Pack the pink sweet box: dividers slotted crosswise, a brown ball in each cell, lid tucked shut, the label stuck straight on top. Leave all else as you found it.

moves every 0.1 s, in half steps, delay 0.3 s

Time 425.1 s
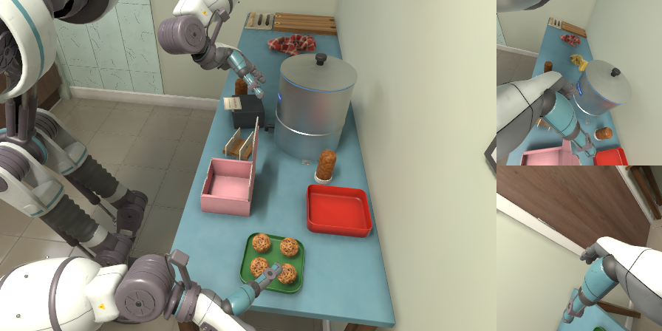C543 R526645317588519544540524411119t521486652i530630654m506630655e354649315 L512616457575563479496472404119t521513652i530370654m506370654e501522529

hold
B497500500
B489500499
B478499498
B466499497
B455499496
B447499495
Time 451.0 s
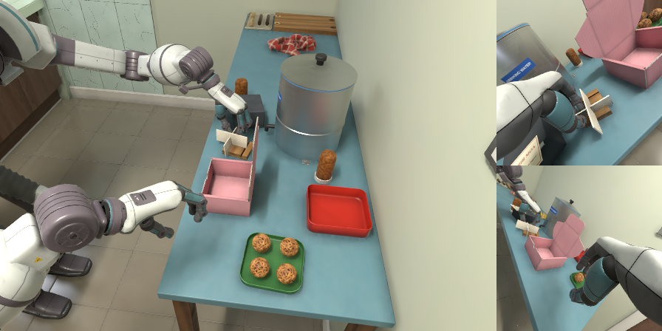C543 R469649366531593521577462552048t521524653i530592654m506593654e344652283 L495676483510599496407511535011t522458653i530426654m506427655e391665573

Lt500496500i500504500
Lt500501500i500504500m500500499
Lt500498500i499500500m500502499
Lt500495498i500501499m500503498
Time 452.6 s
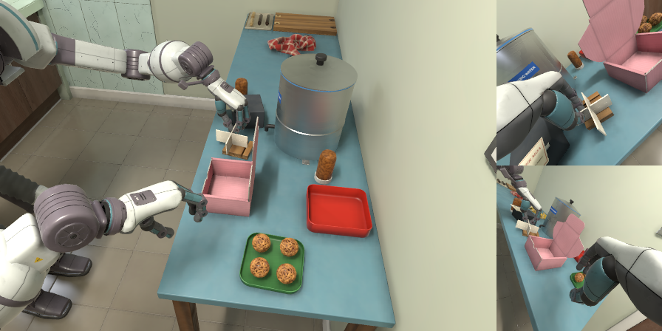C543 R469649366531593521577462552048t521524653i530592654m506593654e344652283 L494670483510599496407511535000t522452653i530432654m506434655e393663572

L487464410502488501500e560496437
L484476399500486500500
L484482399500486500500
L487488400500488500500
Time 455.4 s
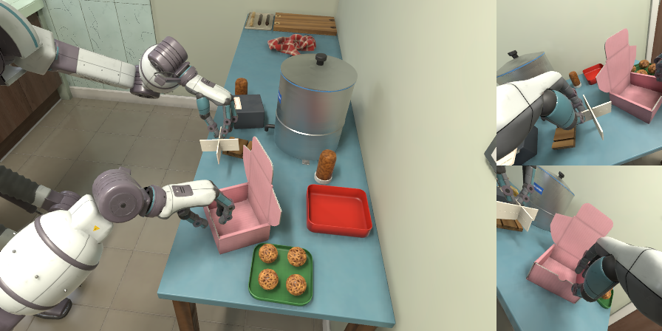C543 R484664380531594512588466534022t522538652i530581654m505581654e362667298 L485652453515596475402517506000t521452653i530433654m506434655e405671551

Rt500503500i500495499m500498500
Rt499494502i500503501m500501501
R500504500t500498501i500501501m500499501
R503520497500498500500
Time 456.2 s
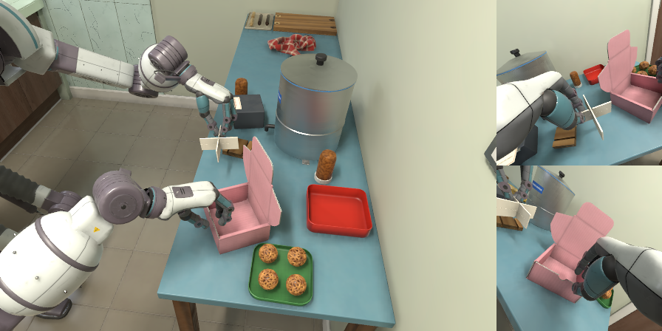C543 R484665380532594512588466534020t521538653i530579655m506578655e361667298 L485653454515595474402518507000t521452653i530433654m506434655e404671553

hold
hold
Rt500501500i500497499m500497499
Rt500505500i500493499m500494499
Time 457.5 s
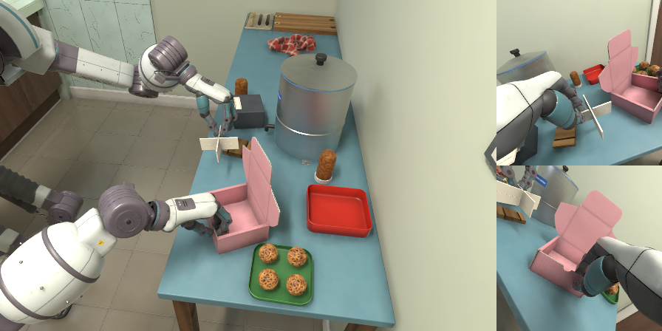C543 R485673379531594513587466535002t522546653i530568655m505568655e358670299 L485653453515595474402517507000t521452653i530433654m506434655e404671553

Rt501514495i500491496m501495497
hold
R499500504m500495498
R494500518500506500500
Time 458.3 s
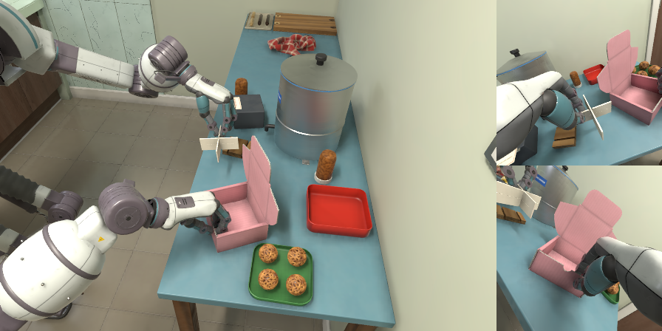C543 R484673383532594512589466531000t522548653i530567654m506567654e360672301 L485653453515595474402517507000t521452653i530433654m506434655e404671553

R488500549500520500500
R488500549498520499500
R488500549498518499500
R488500551500518500500
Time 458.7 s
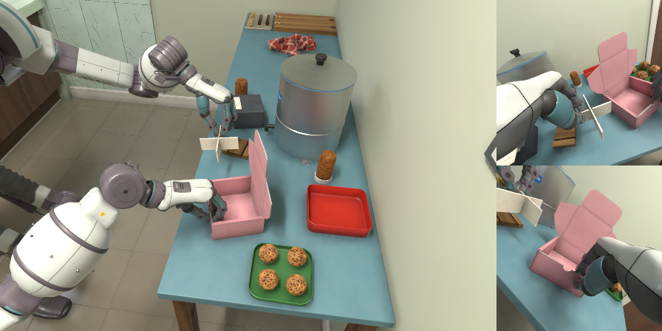C543 R482673392533594508592466520000t522548653i530567654m506567654e363677308 L485653453515595474402517507000t521452653i530433654m506434655e404671553

R488500549500520500500e534522551
R488500549498518500500e534518551
R488498549498518500500e532518554
R489498544500516500500
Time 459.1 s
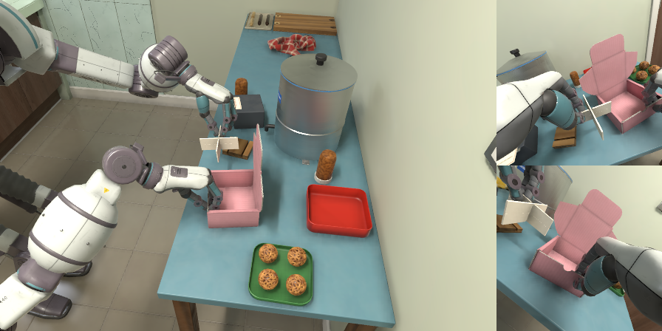C543 R479673402534594503594466507000t522548653i530567654m506567654e369684318 L485653453515595474402517507000t521452653i530433654m506434655e404671553

R491500537500514500500
R495500522498510500500
hold
R500500500500500500500
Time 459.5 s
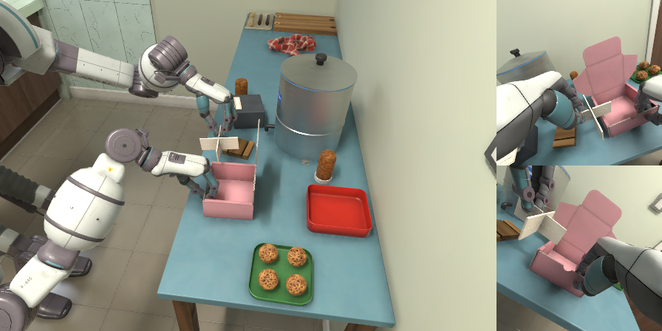C543 R476673412534594498594466494000t522548653i530567654m506567654e376689331 L485653454515595474402517507000t521452653i530433654m506434655e404671553

hold
Rt501509497i499494498m500496498 Lt501491497i499505498
Rt500503499i500498499m500499499
Rt500499500i500501500m500501500
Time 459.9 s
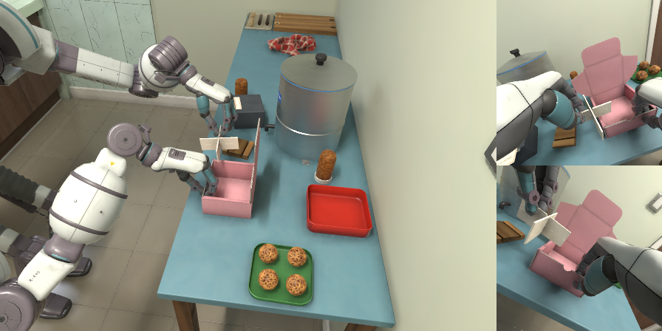C543 R476673413534594497594466492000t522548653i530567654m506567654e377689333 L485653453515595474402517507000t521452653i530433654m506434655e404671553

hold
Rt500499500i500501500m500501500
Ri500501500m500501500
Rt500497500i500503500m500503500
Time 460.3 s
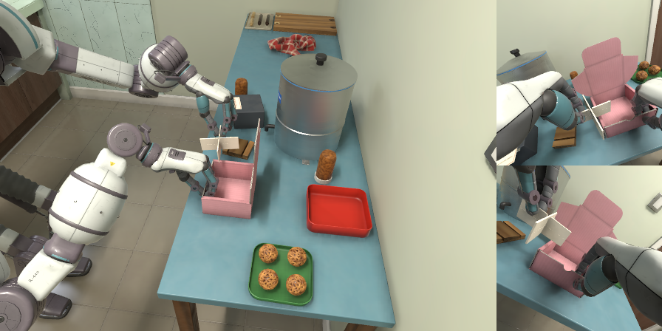C543 R476673413534594497594466492002t522546653i530569654m506568655e377689333 L485653453515595474402517507000t522452653i529432654m506434655e404671553

Rt500492500i500507500m500508500
Rt500492500i500507500m500508500
Rt500495500
Rt500499500
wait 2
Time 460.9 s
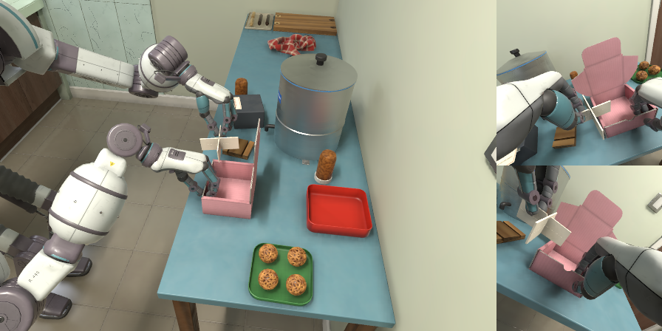C543 R476673413534594498594466492014t522540653i530575654m506575655e377689333 L485653453515595474402517507000t522452653i529432654m506434655e404671553

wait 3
R500496500
R496474499 Lt499492497m500504499
R493450498t500498500i500502500m500502500
R497442482498492500500t500495500i500506500m500506500
R506452459494484501500t500491500i500509500m500509500e505462453
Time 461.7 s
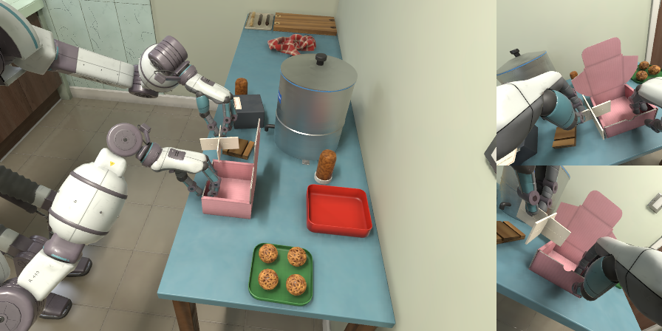C543 R476673413534594497594466492018t522539653i530577654m506577655e377689333 L485653453515595474402517507000t522452653i529432654m506434655e404671553

R520476427492476502500t500489500i500511500m500511500e478456421
R531496403490468502500t500489500i500510500m500510500e456454402 L502500493
R536504400490464502500t500493500 L508502475500500502500
R538504408490462502500 L516504457501502504500
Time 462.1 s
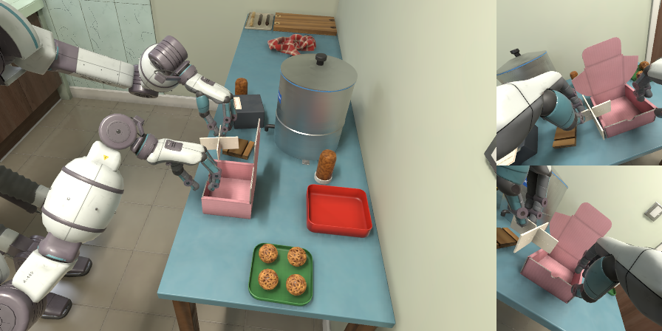C543 R476662407534594497594466501031t522533653i530583654m506584655e380684329 L485653454515595474402517507000t521452653i529433654m505434655e404671553

R539506420488462503500 L521506443501502506500
R541506428488462503500 L523508436500504506500
R542506438490462501500 L522508434500504506500e535492444
R544504445490462501500 L521506437500504506500e534490446
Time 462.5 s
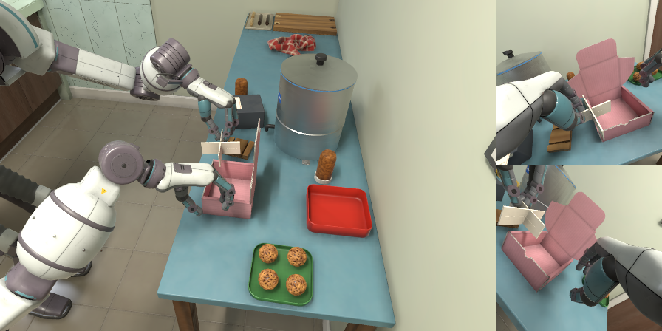C543 R485663386532595497590471532047t521524653i530592654m506592655e371671308 L488653446512596474401515508000t521452653i529433654m505434655e409671545

R544504456490462502500 L519504444e527492452
R546502463490462502500 L515504455501502504500
R547502476488462503500 L508502475
R545504482488464503500
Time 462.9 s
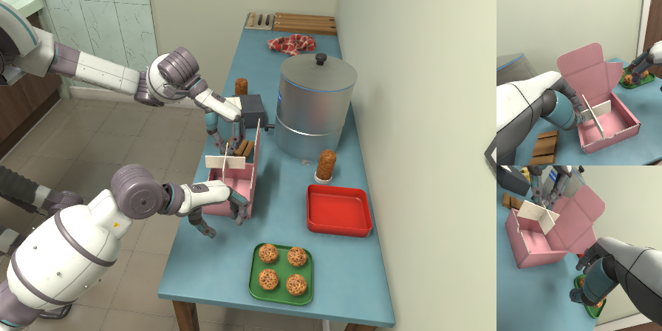C543 R493664375531595498580475555048t521524653i530592654m506592655e370665302 L491655433507596474401510510000t521452653i529433654m505434655e414670536

R545504489488464501500
R546502492488464501500
R547504498488464503500
R548504500488464503500
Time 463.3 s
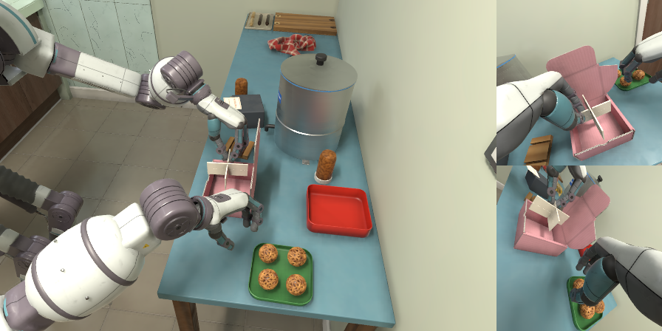C543 R502664370530596498562482576048t521524653i530592654m506592655e377658303 L493655429506597475401509511000t521452653i529433654m505434655e417669531

R538502503490470502500
R528500503492480500500 L500500500
R513500501496490499500
R504498499
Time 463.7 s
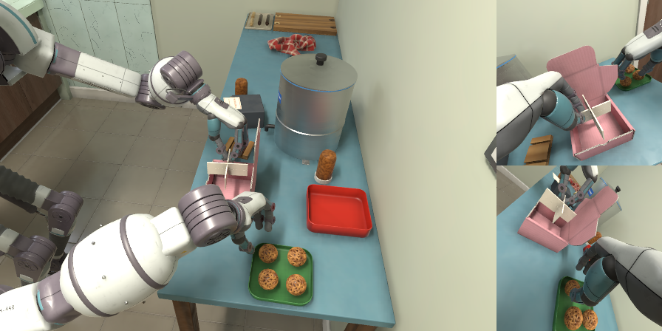C543 R512665369529596498540490591048t521524653i530592654m506592655e389653311 L493655429506597475401509511000t521452653i529433654m505434655e417669531

R500498500500500500500
hold
L502504500498500500500
L506522499496504499500
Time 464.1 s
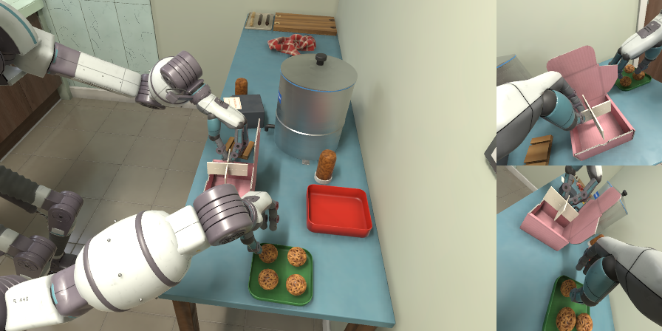C543 R515665370529596497533493594048t521524653i530592654m506592655e394651314 L493655429506596474401509511000t521452653i529433654m505434655e417669531

L511544495493506498500
L511556495493504498500
L510558498
L506554500498502499500
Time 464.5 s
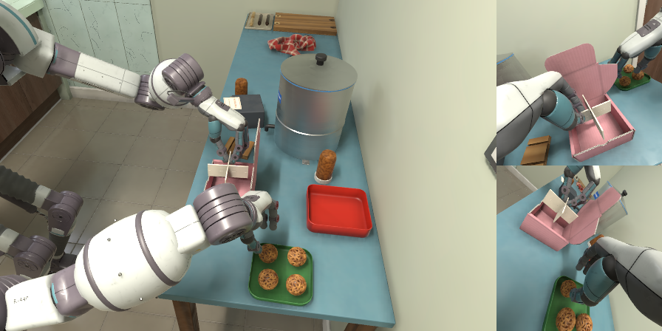C543 R515665370529596497533493594048t521524653i530592654m506592655e394650314 L494658429506596472401510512000t521452653i529433654m505434655e416671531

L502548500
L500538500
L500526500
L500520500
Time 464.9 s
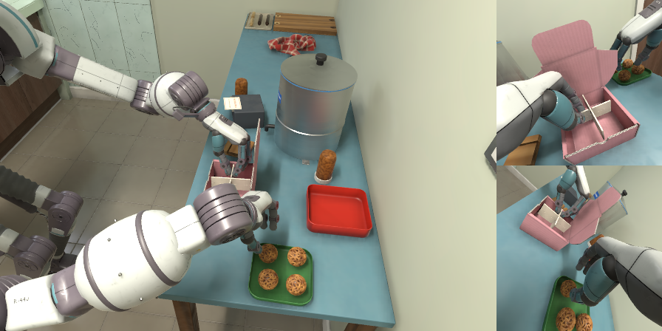C543 R515665370529596497533493594048t521524653i530592654m506592655e394650314 L496671428506595470402511514000t521452653i529433654m505434655e410678533

L500518500t499494498i500504499
Lt500498500i500501500m500501500
Lt500501500i500499500m500499500
L500502500
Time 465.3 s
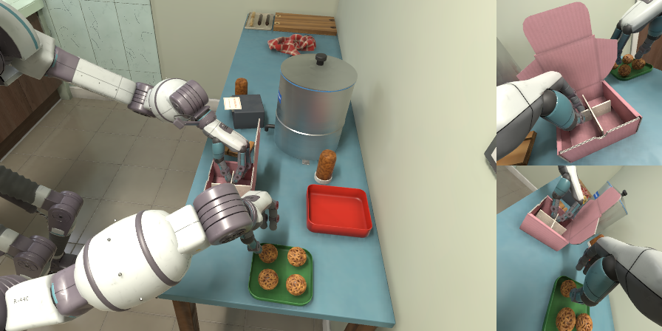C543 R515665370529596497534493594048t521524653i530592654m506592655e394650314 L496676428506595470402511514000t521452653i529433654m505434655e407681533

Lt500501500i500499500m500499500e503494503
Li500499500m500499500
Lt500503500i500497500m500497500
Lt500507500i500494500m500493500
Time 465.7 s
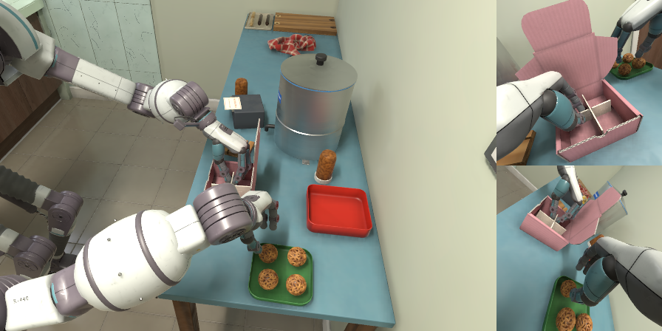C543 R515665370529596497534493594048t521524653i530592654m506592655e394650314 L496676428506595470402511514002t521454653i529431654m505433655e407681533

Lt500506500i500494500m500492499
Lt500503500i500496500
Lm501497499
Lt500499500
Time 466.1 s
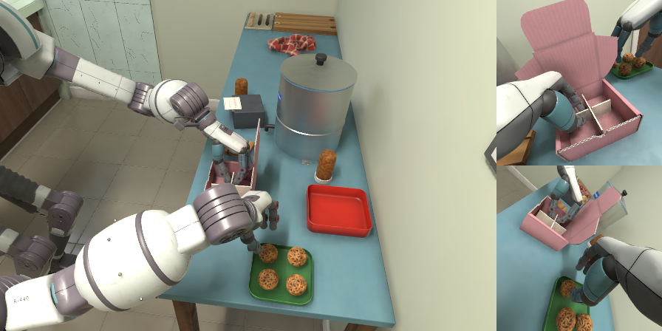C543 R515665370529596497534493594048t521524653i530592654m506592655e394650314 L496676428506595470402511514010t521458653i529427654m505429655e408680534

hold
hold
L500478500
L498456500
L494434501
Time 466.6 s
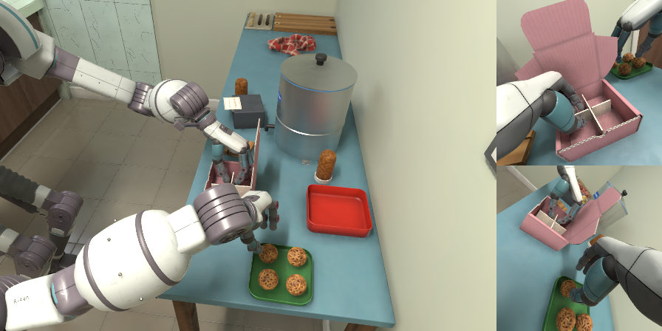C543 R515665370529596497534493594048t521524653i530592654m506592655e394650314 L496676428506595470402511514015t521459653i529425654m506424654e408680534

L488428509502502500500t500502500i501498500m500498500
L483432537504510493500t500506500i501494500m500495500
R500500500 L478446568505520486500m500495500
L475458587506528484500e467474597
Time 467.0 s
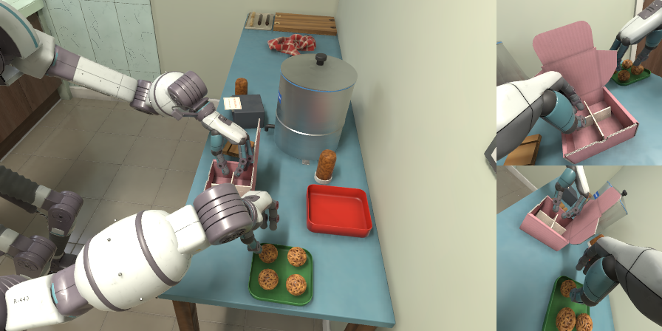C543 R515665370529596497534493594048t521524653i530592654m506592655e394650314 L494664428507595470402512515015t521459653i529424654m506424654e412675533

L476468593506530482500e457472606
L477474595506530482500
L477476595506532482500
L479474594508532482500
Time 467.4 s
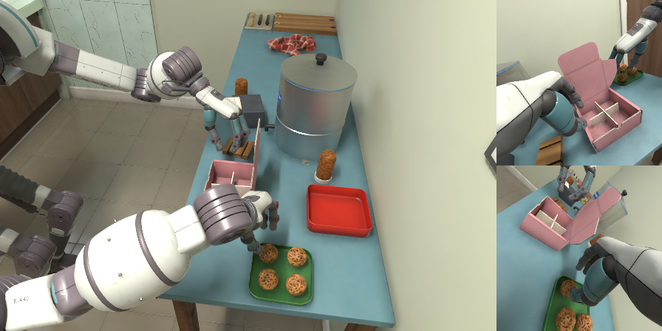C543 R515665370529596497533493594048t521524653i530592654m506592655e394651314 L490655443512595472407520530026t521465653i530419654m506419654e408671545

R500500500 L479476594508530482500
L479476594506530482500
L478476590504528484500
L483480572505524486500
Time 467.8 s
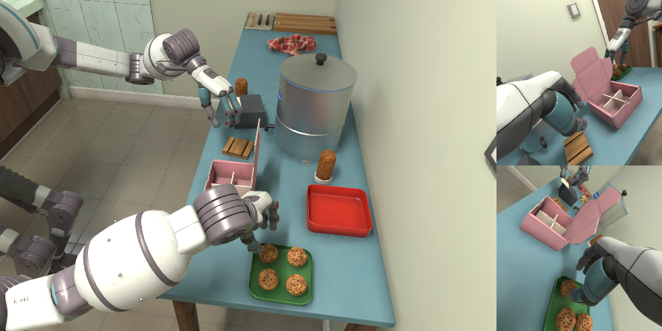C543 R515665370529596497533492594048t521524653i530592654m506592655e394651314 L485649465521594474421532553026t521465653i530419654m506419654e393664572

L488486551504518491500
L494496526
L501500510
hold
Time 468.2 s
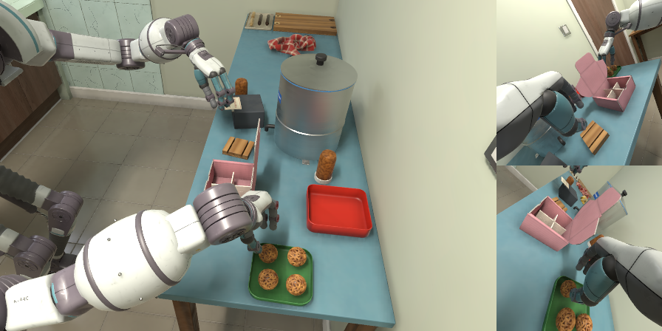C543 R515665370529596497533493594048t521524653i530592654m506592655e394651314 L482644480526593473436538567026t521465653i530419654m506419654e382657585

hold
R499516496498500492500
R498532492498500486500
R498544490498500484500
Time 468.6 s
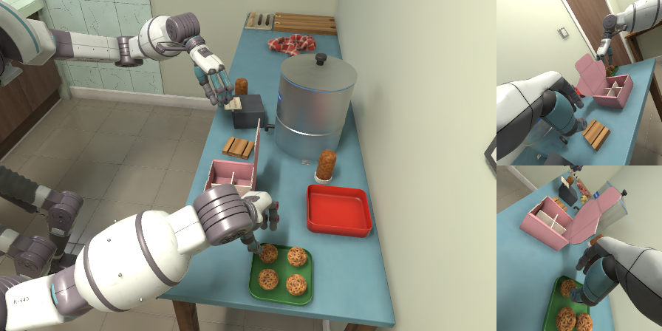C543 R515665370529596497534493594048t521524653i530592654m506592655e394651314 L482644481526593473436537567026t521465653i530419654m506419654e381656586

R500540492498500486500
R503538497498500492500 L500500500
R506532499499500496500
R508528500e496506501
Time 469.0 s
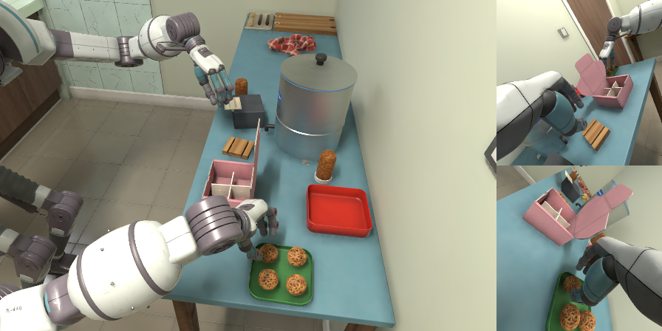C543 R515672368537593496533491594048t521524653i530592654m506592655e389655312 L482644481526593473436537567026t521465653i530419654m506419654e381656586

R508524500
R506514499
R502506500
hold
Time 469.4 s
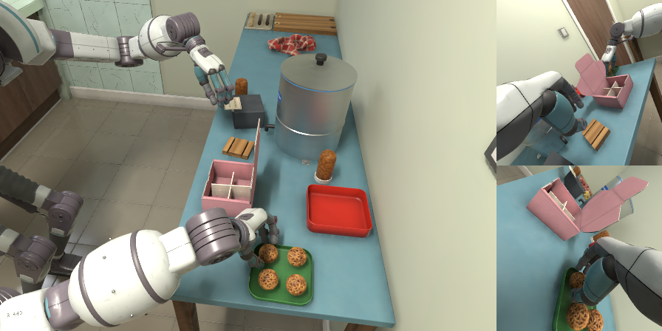C543 R517679368540592496533490594048t521524653i530592654m506592655e387658312 L482644481526593473436537567026t521465653i530419654m506419654e381656586

Rt500502500i500499500m500498500
Rt500506500i500496500m500495500
Rt500505500m500495500
Rt500504500i500496500m500495500
Rt499500500i500501500m500499500
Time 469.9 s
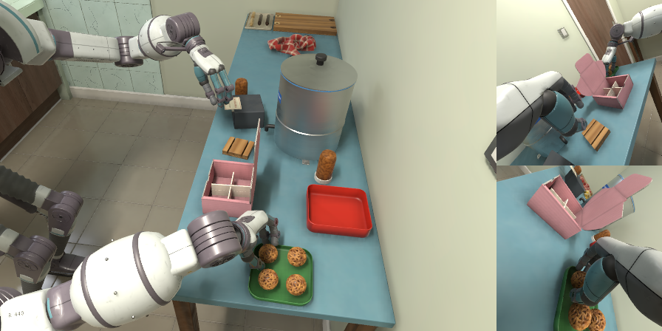C543 R517679368540592496533490594047t521524653i530591654m506592655e387659312 L482644481526593473436537567026t521465653i530419654m506419654e381656586

Rt500504499i500499500m500499499
hold
Rt500505499i500497499m500498499
hold
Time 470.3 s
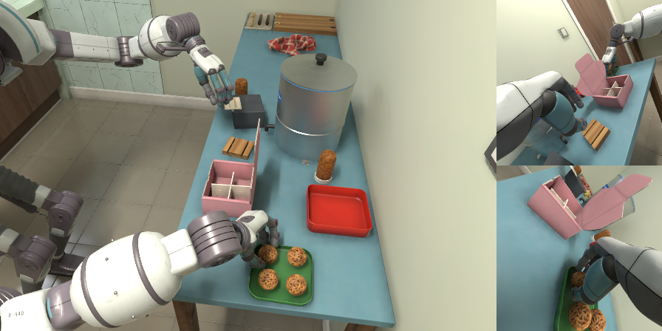C543 R517679368540592496533490594041t521527653i530589654m505588655e387659312 L482644481526593473436537567026t521465653i530419654m506419654e381656586

Ri500497500m500497500
hold
R500496500
R500480500
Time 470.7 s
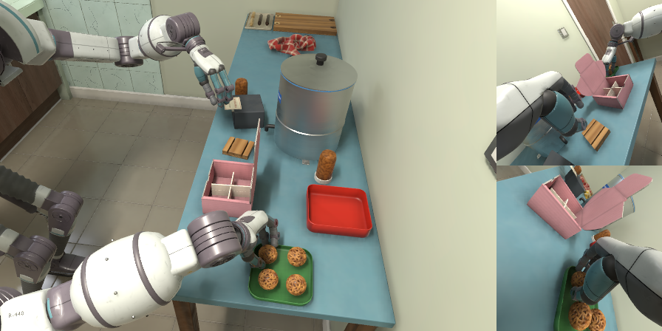C543 R517679368540592496533490594040t521528653i530588654m505589655e387659312 L482644481526593473436537567026t521465653i530419654m506419654e381656586

R498460500
R479440499500500502500t500502500i500499499
R456432499501500506500
R429442497505500511500
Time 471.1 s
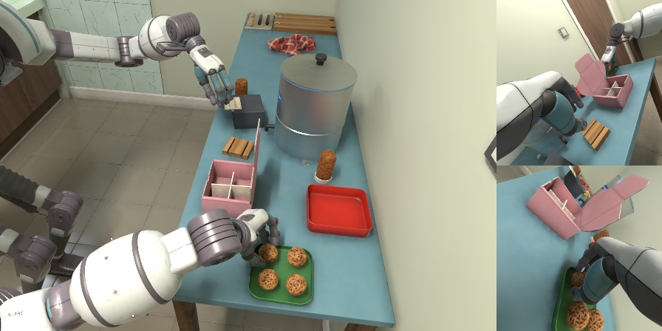C543 R517677368540592496533490594039t521528653i530588655m505588655e387658312 L482644481526593473436537567026t521465653i530419654m506419654e381656586

R410458502508498516500t500504500
R409466523510498522500t500505499e472488470
R424464550510498524500i500498500
R456470579508500523500
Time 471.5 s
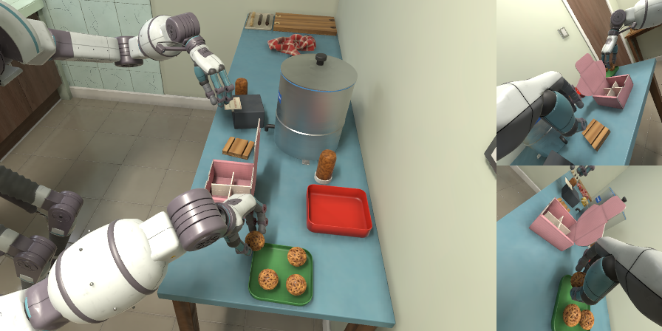C543 R503663368534594498533490594040t521527653i530588654m505588655e383654305 L482644481526593473436537567026t521465653i530419654m506419654e381656586

R487482602507500521500
R508492613506498517500
R517496613505498513500
R520500610504500509500
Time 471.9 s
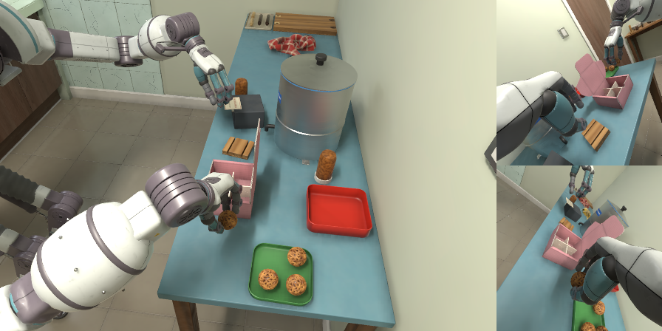C543 R492658380521598504534489593039t521528653i530588654m505588655e383652305 L481644481526593473436537567026t521465653i530419654m506419654e381656586

R523500608504500507500e556496564
R524504610504500507500e552496567
R524504603504500507500e548496568
R520506586
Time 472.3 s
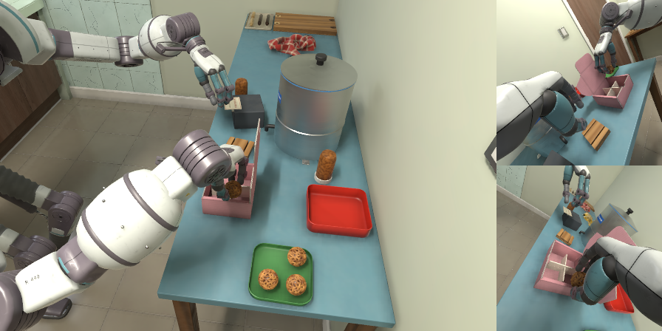C543 R496657407510599508535489593039t521528653i530588654m505588655e399652322 L482644481526593473436537567026t521465653i530419654m506419654e381656586

R515504560502500501500
R507500529
R502498508
R500500498500500500500
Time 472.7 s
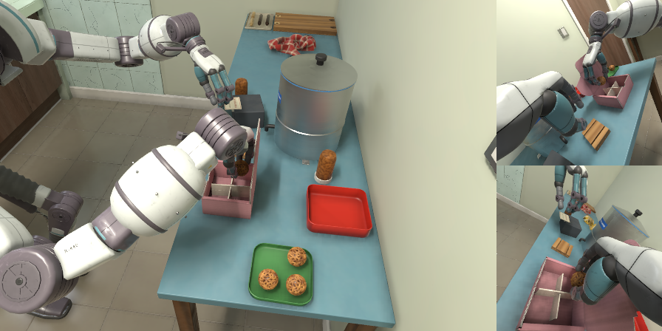C543 R499658424506599509535489593039t521528653i530588654m505588655e406652332 L482644481526593473436537567026t521465653i530419654m506419654e381656586

hold
hold
R499522496
R496542493i499498500m501497499
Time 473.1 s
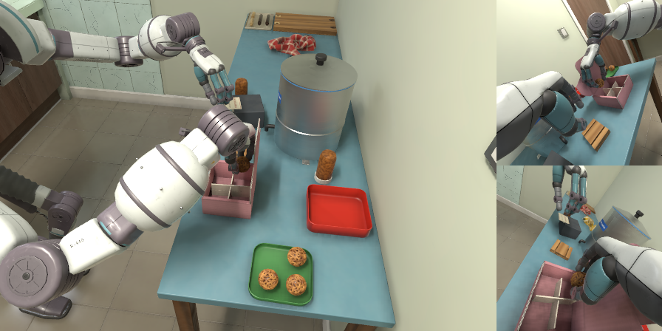C543 R500658426506599509535489593039t521528653i530588654m505588655e408652335 L482644481526593473436537567026t521465653i530419654m506419654e381656586

R496548493500498500500
R499536496
R500530500
R500526500t500503500m500498499
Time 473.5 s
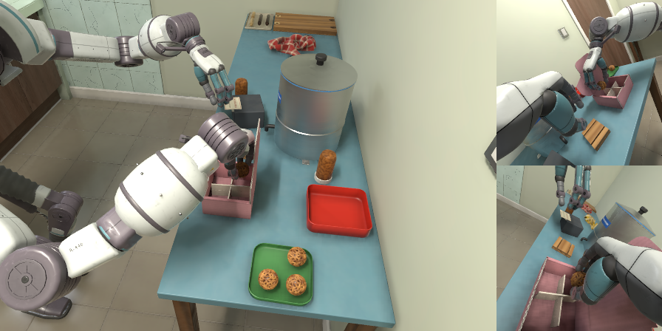C543 R500664425506599509535489593039t521528653i530588654m506588655e407654335 L482644481526593473436537567026t521465653i530419654m506419654e381656586

R500516500t500501500i500499500m500499500
Rt500499500i500501500m500501500
hold
Rt500499500i500502500m500501500
